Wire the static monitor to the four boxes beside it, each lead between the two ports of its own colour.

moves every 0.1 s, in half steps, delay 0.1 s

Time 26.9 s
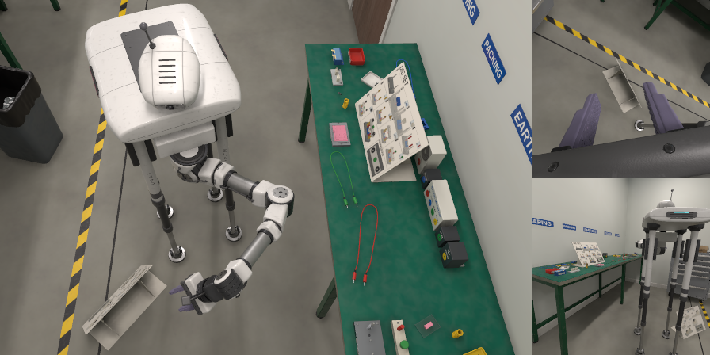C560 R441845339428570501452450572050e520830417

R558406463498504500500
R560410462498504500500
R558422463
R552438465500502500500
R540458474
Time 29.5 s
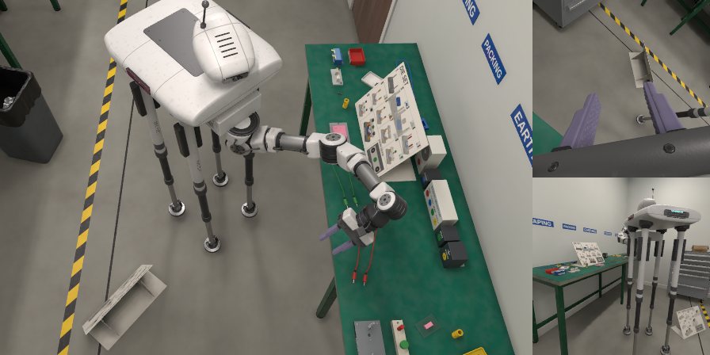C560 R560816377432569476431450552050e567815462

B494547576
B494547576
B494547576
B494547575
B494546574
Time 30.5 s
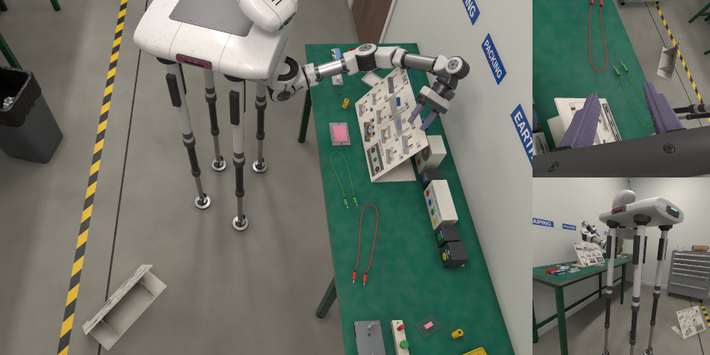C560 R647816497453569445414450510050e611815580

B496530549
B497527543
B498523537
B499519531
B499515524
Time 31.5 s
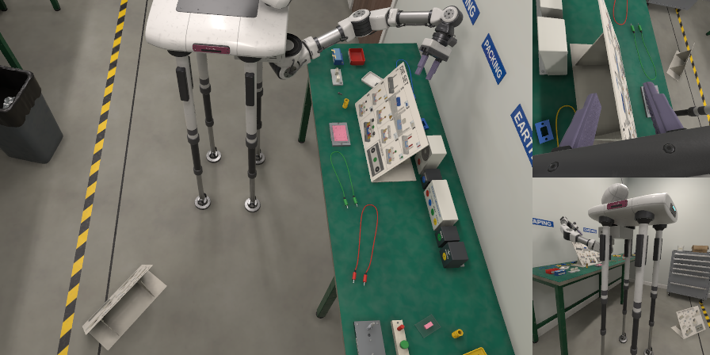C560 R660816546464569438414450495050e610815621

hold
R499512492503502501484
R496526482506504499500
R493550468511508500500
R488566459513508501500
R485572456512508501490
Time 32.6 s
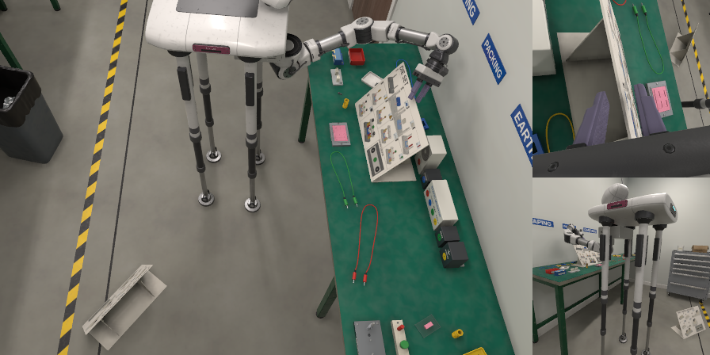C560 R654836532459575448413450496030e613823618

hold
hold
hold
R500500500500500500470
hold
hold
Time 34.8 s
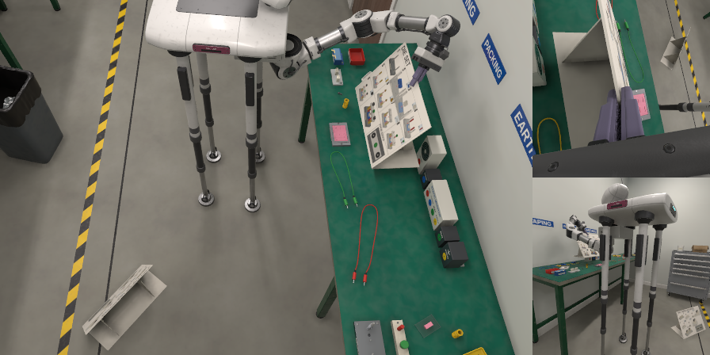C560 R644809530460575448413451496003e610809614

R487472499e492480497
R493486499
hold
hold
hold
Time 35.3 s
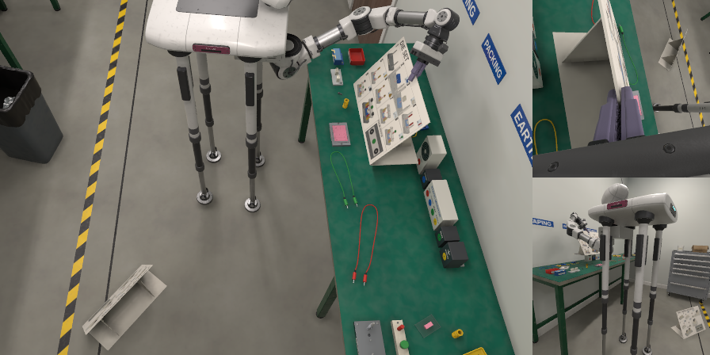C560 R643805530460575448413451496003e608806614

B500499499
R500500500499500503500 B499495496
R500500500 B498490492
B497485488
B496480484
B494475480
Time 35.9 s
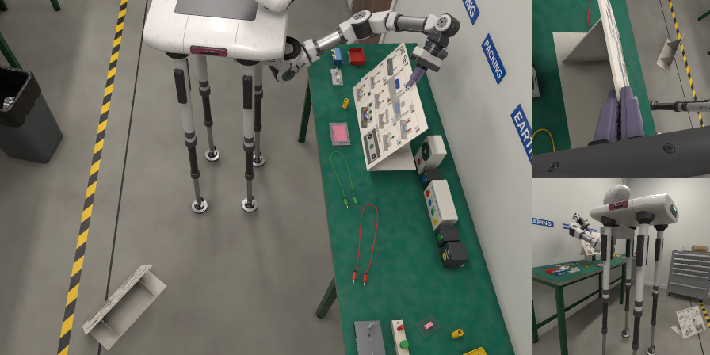C560 R639805520458575449413450498003e608806604

B493470476
B492466473
B492463470
R500498500 B491460468
B490458466
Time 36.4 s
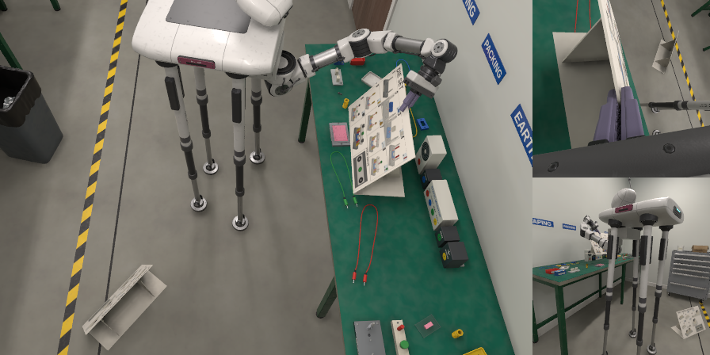C560 R625805487453575453414450507003e602806574

B489456464
B489455463
B489454463
B489454463
B489454463
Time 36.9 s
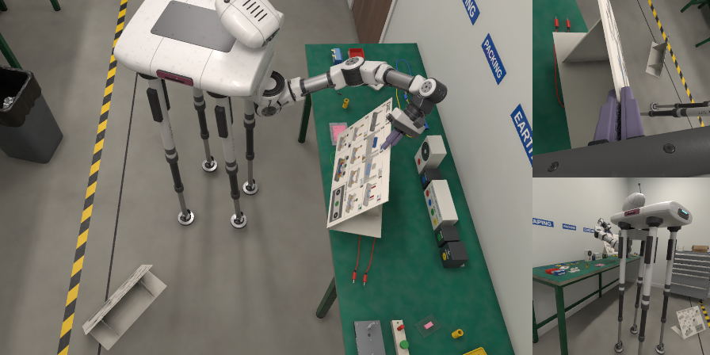C560 R602805446447575460415450518003e590806536

B490456464
B490458466
B491460468
B491463470
B492466472
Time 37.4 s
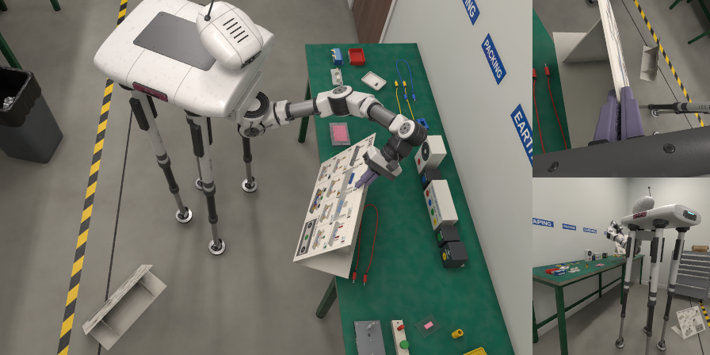C560 R576805411443575466418450528003e575806502

B493471476
B495475480
B496480484
B497484487
B498490491
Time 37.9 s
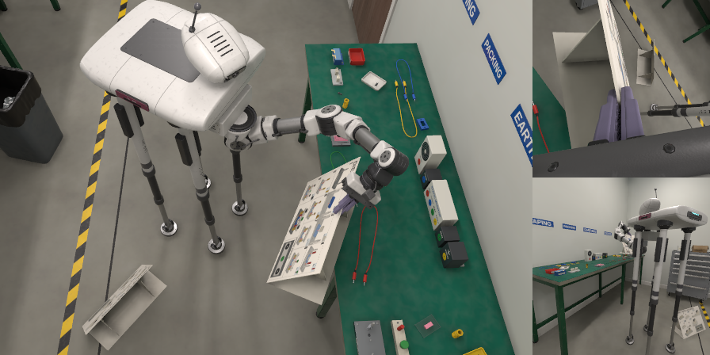C560 R560805394441575470420450533003e566806485

B499495496
hold
hold
hold
hold
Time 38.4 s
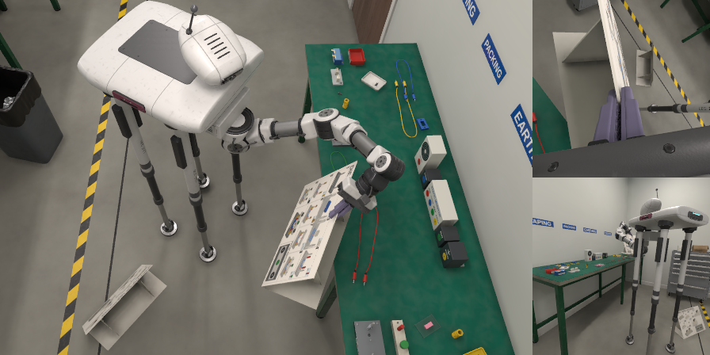C560 R558805391441575470420450534003e563806481

R487498500
R473498498
R447498497
R424500493502498501500
R401502492502496501500
R392506492502494501500e505510515
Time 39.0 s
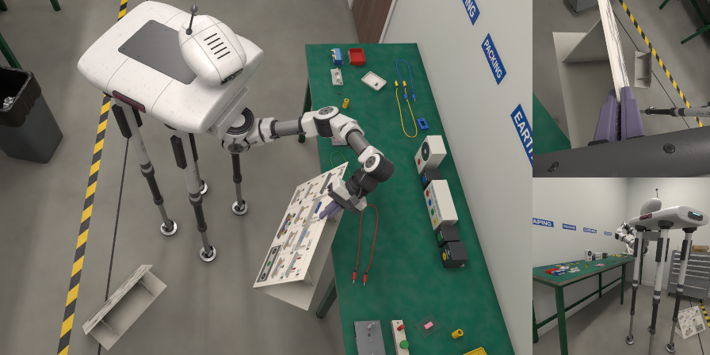C560 R546806390441575470420450533003e563806485

R386512492500492500500e508516509
R387520491502488501500e513528498
R388530489502488501500e508520499
R391540489500488503500e503508500
R398552490502488501500e499498504
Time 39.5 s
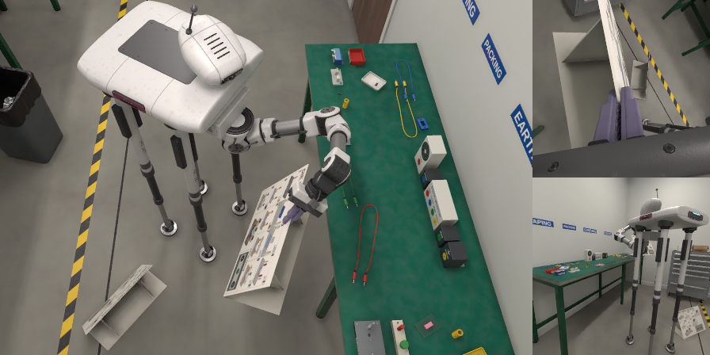C560 R517811387444575464417450525003e565810487

R407562492502488501500
R414574493502488501500
R424584493502488501500e504512493
R436592492503488500500e510526485
R443600493503488500500e507522482
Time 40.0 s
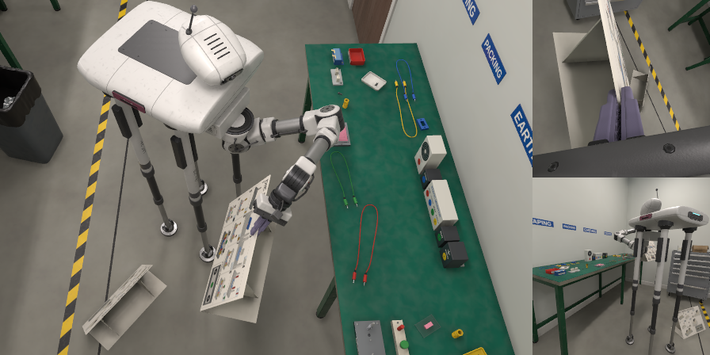C560 R495829385448575458415450515003e566811486

R448606493502488501500
R454606495502488501500
R460608495503488500500e499504476
R461610496503488500500e501518464
R461612496503490500500e498516456
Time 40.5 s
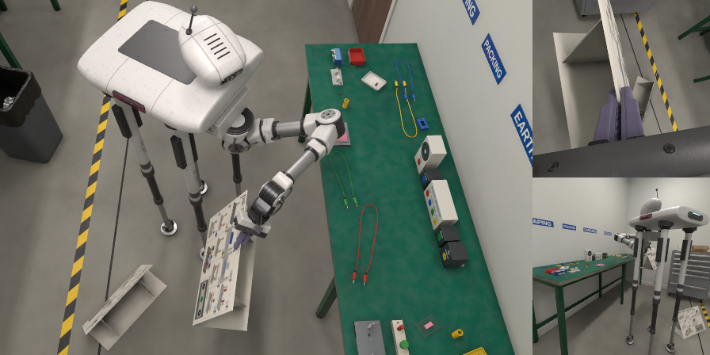C560 R484853384453575453414450507003e566812484

R464612496502494501500e499524455
R464612496e501546443
R466612497502498501500e501556440
R467614496e499560439
R469614497503500500500e497566442
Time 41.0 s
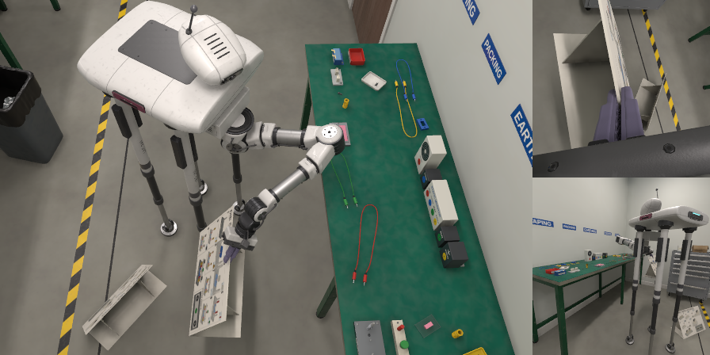C560 R473883383456574450414450501003e566823469

R470616498
R470616498
R472614499
R472614499
R473614498e482600474
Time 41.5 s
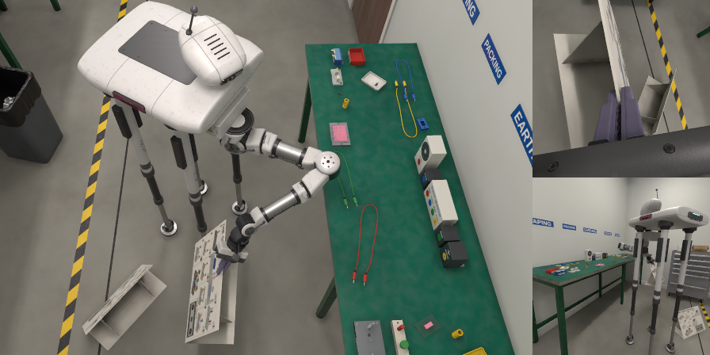C560 R466909382456575450413450502003e566843459

R472614499e477594478
R472612499e475590484
R474614499e471594491
R473612498e467588493
R474614499e463588497
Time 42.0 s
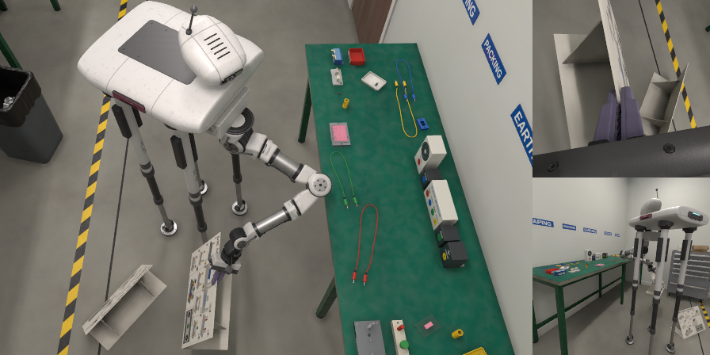C560 R458941382456575450413450502003e558874455

R473612501e459584499
R474612499e456592512
R474612499e446608533
R474614499e440610543
R474614499e434602544
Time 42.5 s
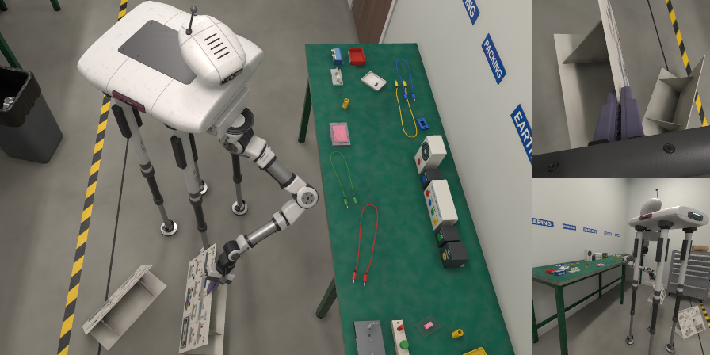C560 R451970381456575450413450502003e546899460

R476614501e433582530
R477612499e430574527
R477612499e424568527
R480612499e420564524
R483612499e419554515
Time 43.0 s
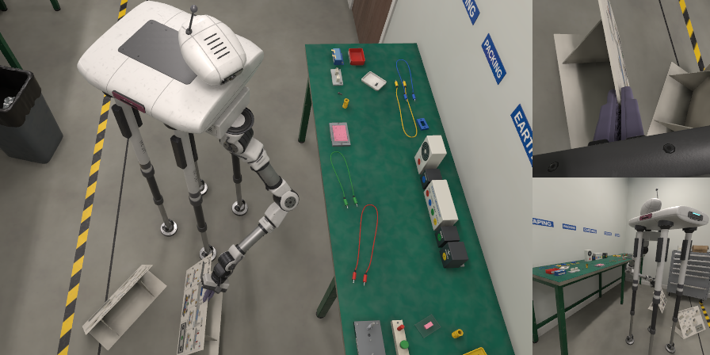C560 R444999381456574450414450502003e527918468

R484614497
R486612498e418532485
R491600498e425520473
R494584498e437508460
R498560493e457498455
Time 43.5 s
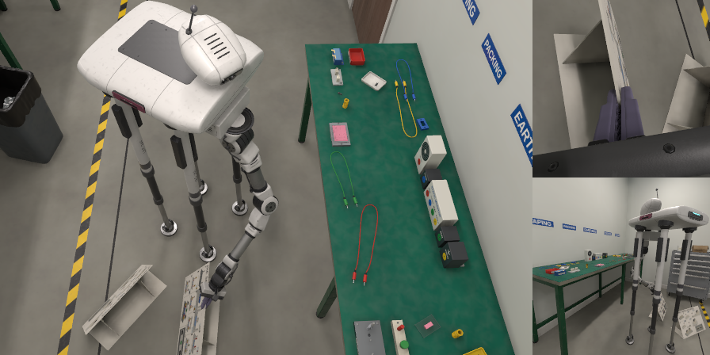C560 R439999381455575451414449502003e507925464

R500536494e470496464
R502514494e487496481
Re496498492
R501498498e501500498
R500498500e503500500
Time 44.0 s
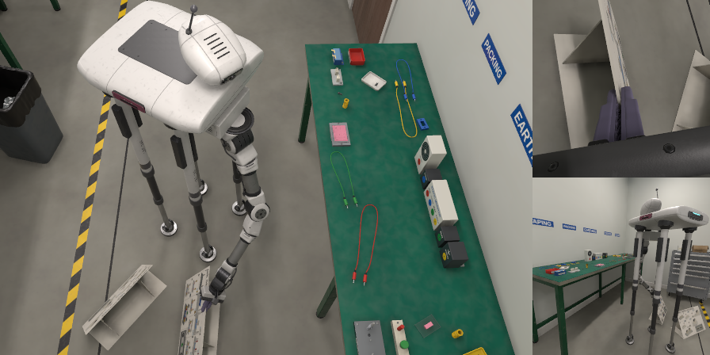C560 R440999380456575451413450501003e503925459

Re501500498
Re501500498
Re501500498
Re501500498
Re504500498
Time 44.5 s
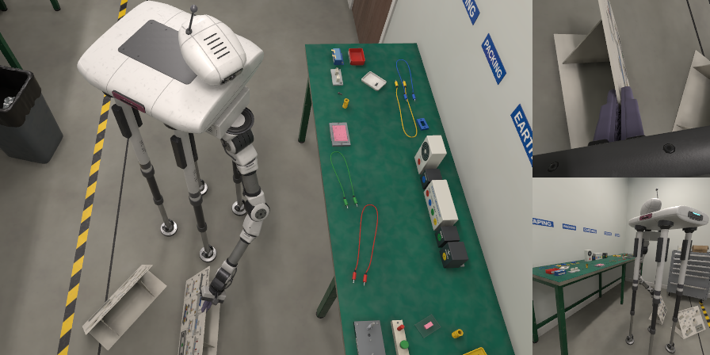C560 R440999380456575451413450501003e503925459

Re503500497
Re501500498
Re501498498
Re501500498
Re503500500
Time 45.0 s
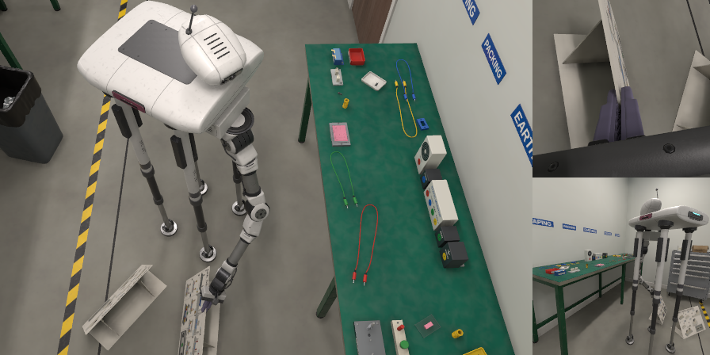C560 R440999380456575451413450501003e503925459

Re503500500
Re501500498
R500500500
R500502500
R500504500
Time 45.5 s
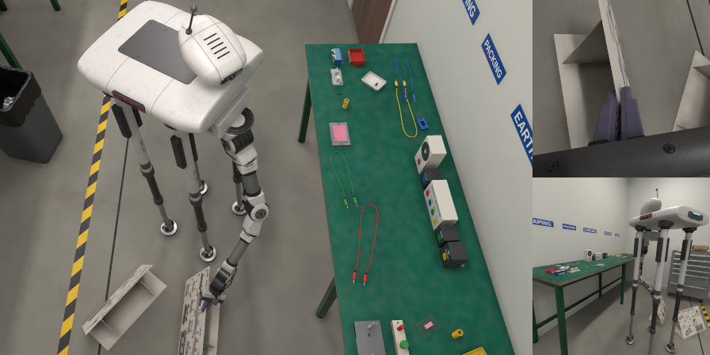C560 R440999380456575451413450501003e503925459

R500506500
R500508500
R500508500
R499508502
R497508500
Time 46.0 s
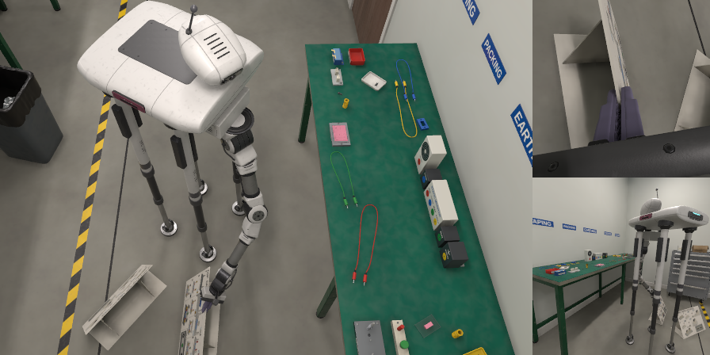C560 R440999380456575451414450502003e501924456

R499510502
R500512500
R500498500500500500500
R502498501501500498500
hold
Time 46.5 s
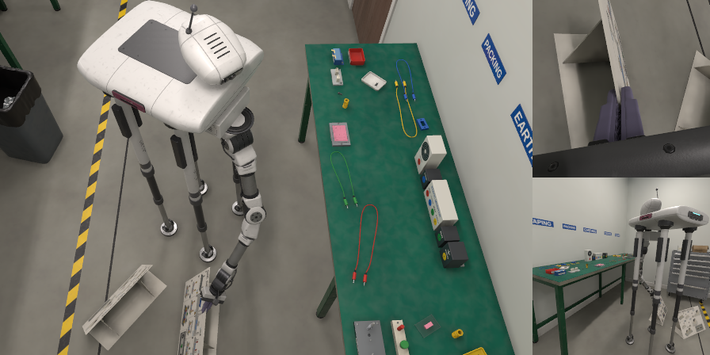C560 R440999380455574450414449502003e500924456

hold
hold
hold
R500502500501500498523
hold
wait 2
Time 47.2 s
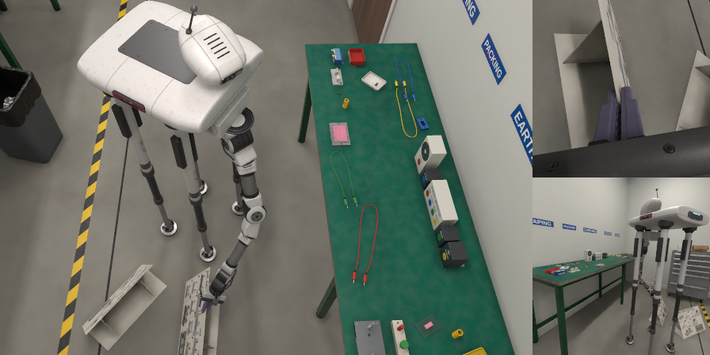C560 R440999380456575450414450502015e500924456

hold
hold
R500500500500498500524
R505492507
R513484516
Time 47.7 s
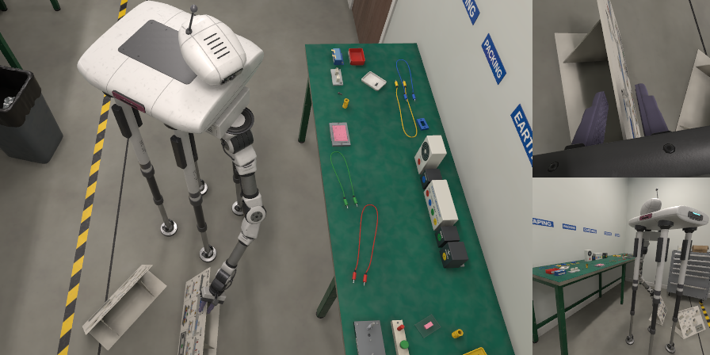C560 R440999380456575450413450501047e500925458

R522470524501500498500
R528460532e561506565
R528456532e559500561
R524464528e546496545
R513478519e525498529
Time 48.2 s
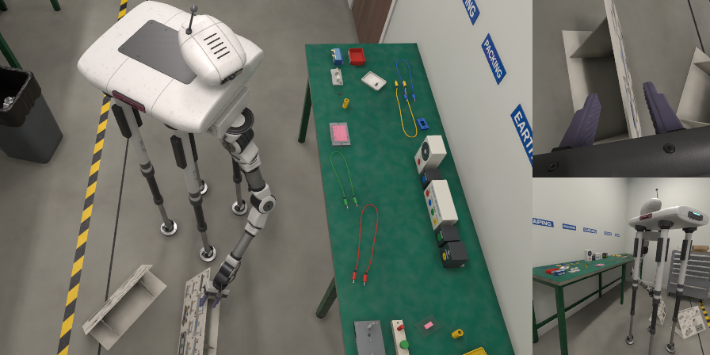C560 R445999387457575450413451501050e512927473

R506490508e514498512
Re504500501
hold
hold
R500496500
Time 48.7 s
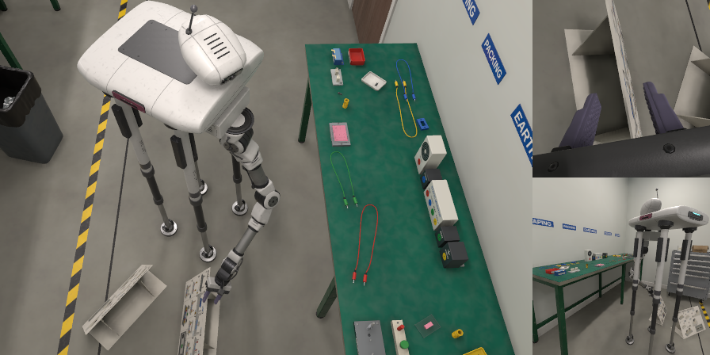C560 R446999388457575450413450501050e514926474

R500484500e500484500
R500468500e498466499
R500452500e500452500
R500444500e503452505
R500446500e503454505
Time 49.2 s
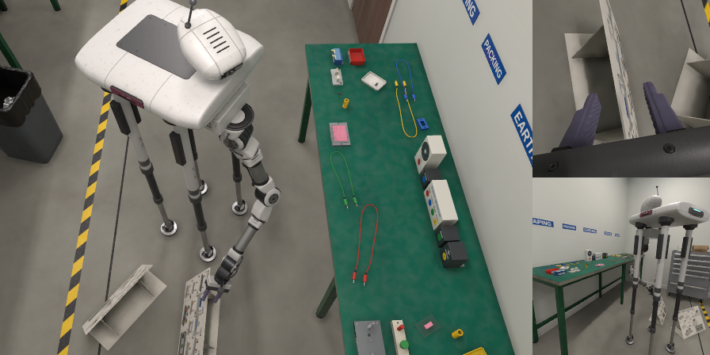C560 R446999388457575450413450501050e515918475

R500452500e502456501
R500456500e500456500
R500456500e500456500
R500462500e498456496
R500476500e494462492
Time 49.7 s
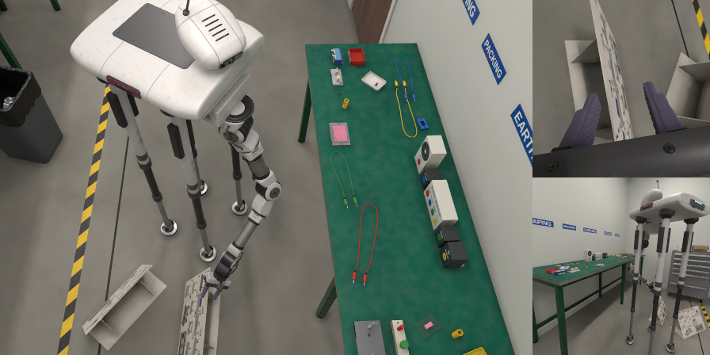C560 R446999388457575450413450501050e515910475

Re495480493
hold
hold
hold
hold
R501488498502500501476
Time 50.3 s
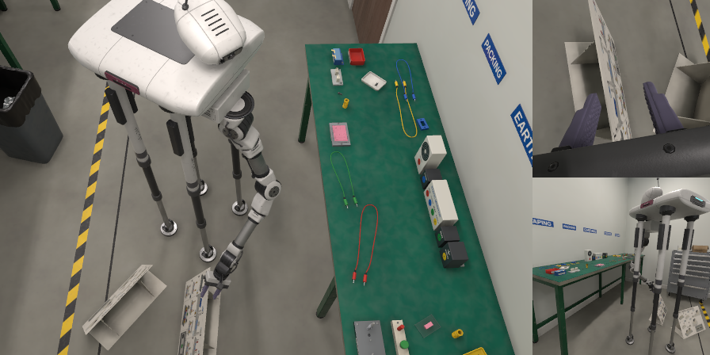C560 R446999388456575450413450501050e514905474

R503472497
R504446495500500500500
R505426494
R505404491
R506392490
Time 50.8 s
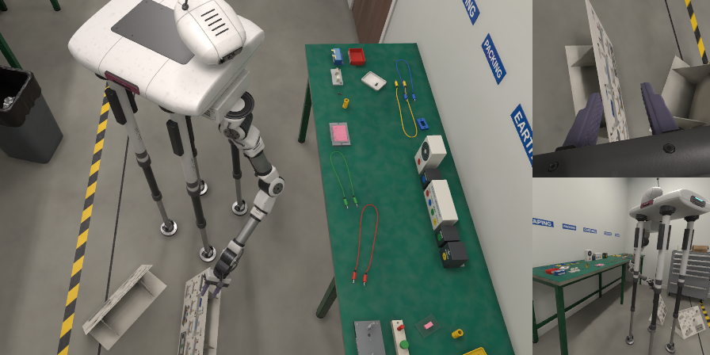C560 R447996387456575450413450501037e519904478

R505384488
R505382488
R505382488e540476500
R508384488
R506384487
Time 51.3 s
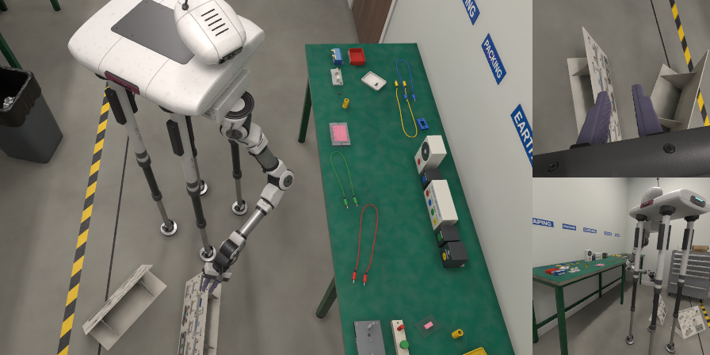C560 R449964384457575450413450501026e531898482

R506384487
R505382488
R506382490
R506382490
R506384490
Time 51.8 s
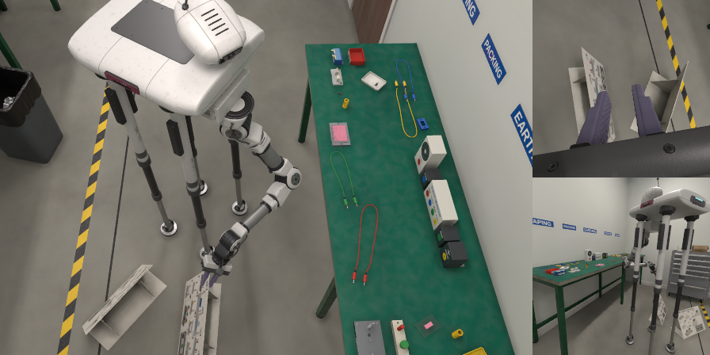C560 R451937382457575450413450501026e535894480

R508384488
R509382489
R508382491
R509382492e521464450
R509382492
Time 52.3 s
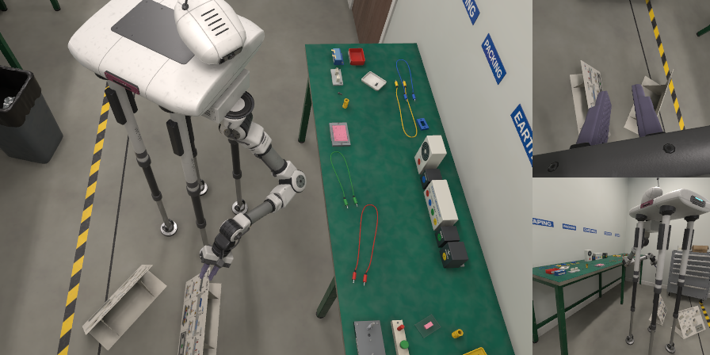C560 R453908379457575451413451501026e539889471

R512382492
R514382493
R517382496499500502500
R518384500
R521384503
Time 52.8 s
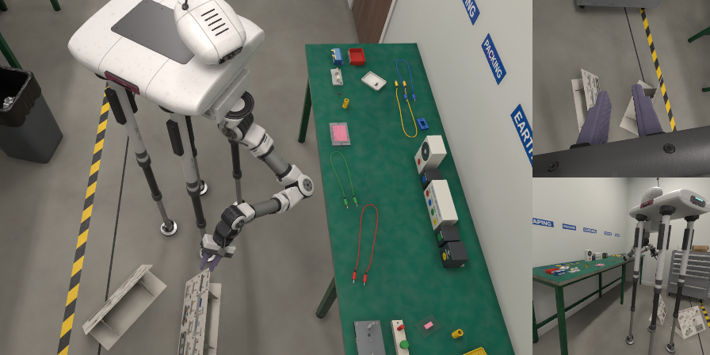C560 R457878378457575450413451501026e544877457

R527386505498498496500
R532386509497498495500
R538390514498496493500
R544394519498496493500
R553406527496496492500
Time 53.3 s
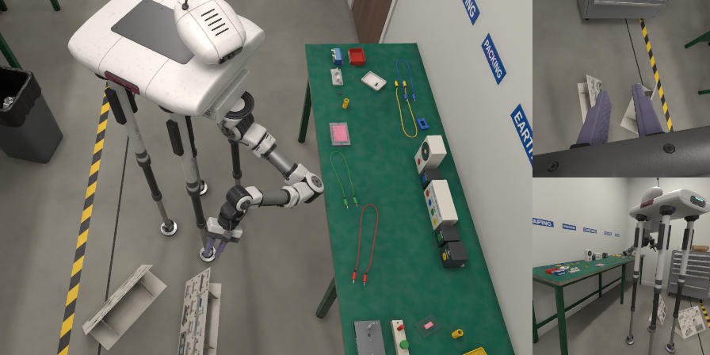C560 R465847380461576448411454500026e552854446

R565418534495496490500
R577432545496496492500
R587444553498496490500
R591458559498496490500e551462585
R593466561498496490500e549470597
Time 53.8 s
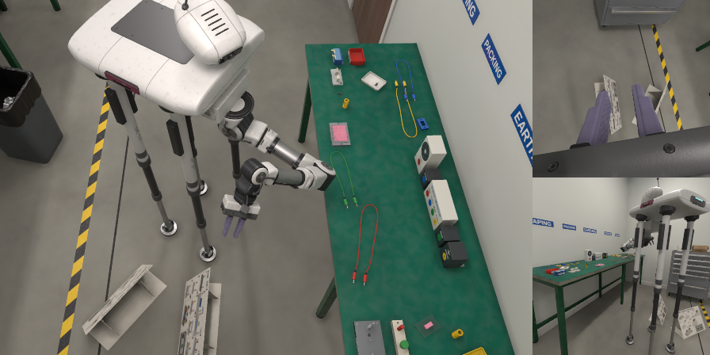C560 R484829390469577445408461498026e563842458

R597470562498494490500e544472609
R597472562498496490500e536478615
R599478563498496490500e527488617
R597482564498496490500e519490626
R599486566498494490500e508502620
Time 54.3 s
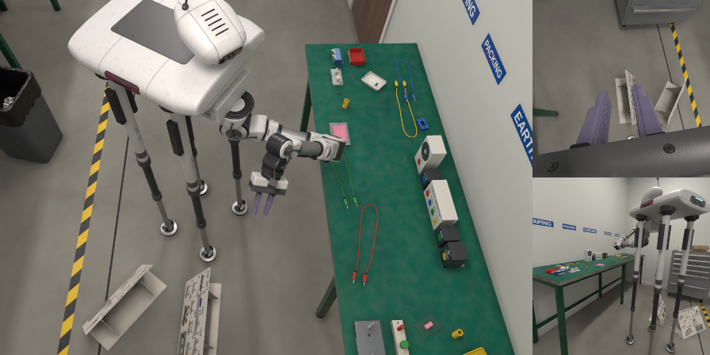C560 R506822404477578442405468495026e570838481

R600488564498494490500e498502619
R600496564499496492500e490512620
R600502564499496492500e482520614
R600510564498496490500e472520616
R600516564498494490500e466526602
